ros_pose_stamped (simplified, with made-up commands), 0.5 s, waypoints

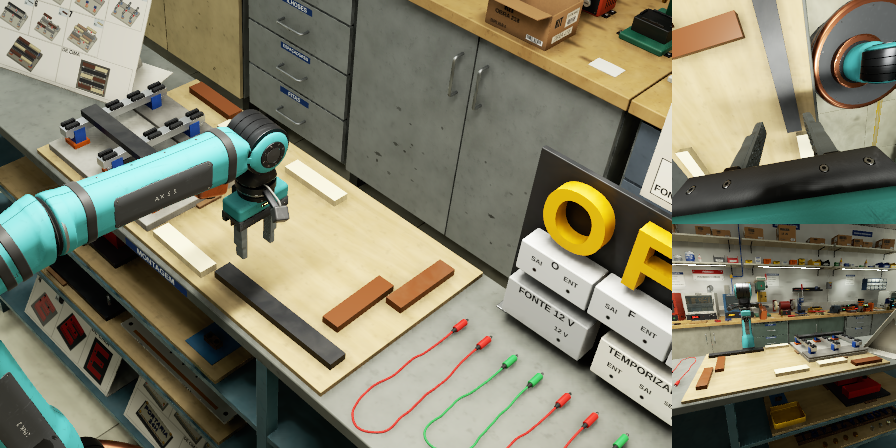R 459 18 1005, 0 1 -100, -100 -9 0, 52. Camera -250 -962 2119, 51 55 -66, 77 -64 5
pose: {position: {x: 0.4591, y: 0.0181, z: 1.0047}, orientation: {x: -0.739, y: 0.673, z: 0.005, w: 0.005}}
gripper: {position: 0.0523}

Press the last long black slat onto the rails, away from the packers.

pose: {position: {x: 0.4583, y: -0.0498, z: 0.9999}, orientation: {x: -0.739, y: 0.674, z: 0.000, w: -0.001}}
